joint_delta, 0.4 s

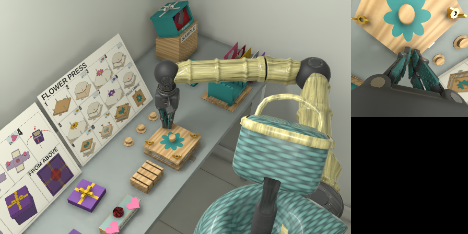R joints 94 50 87 107 92 89 -79, 723 -211 866, -1 0 -100, 68 73 -1, 8. Torso joints 536. Base. Camera -290 462 2143, 57 -40 -72, -57 -82 0

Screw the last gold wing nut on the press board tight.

R507500492500502495986493 B500500500
